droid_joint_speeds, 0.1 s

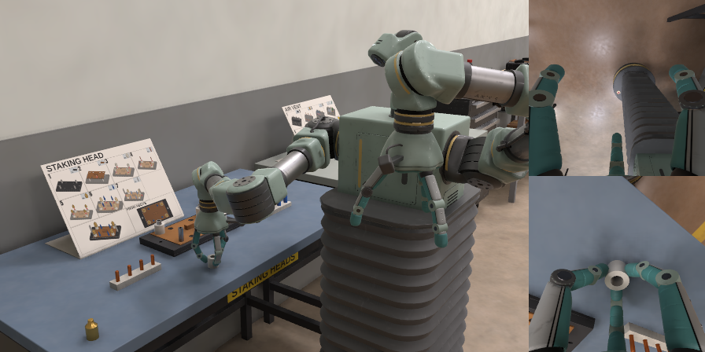R joints 81 -11 102 131 74 104 23, 284 -428 26, 0 0 -100, 100 6 0, 25, tips 0 -21 146, 18 10 145, -18 10 146. L joints 128 38 -104 89 -105 125 -53, 486 231 365, 0 0 -100, 51 -86 0, 142, tips 0 82 147, 71 -41 147, -71 -41 147. Torso joints 392. Base. Camera 1261 570 698, -74 -61 -30, -63 78 -2

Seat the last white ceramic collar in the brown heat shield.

[0.31, 0.10, -0.15, 0.07, -0.35, -0.03, -0.11, 0.93, 0.000, 0.000, 0.000, 0.000, 0.000, 0.000, 0.000, 0.000, 0.000, 0.00, 0.00, 0.00, 0.00, 0.00, 0.00, 0.00, 0.00, 0.000, 0.000, 0.000, 0.000, 0.000, 0.000, 0.000, 0.000, 0.000, 0.000, 0.000, 0.000, 0.00]
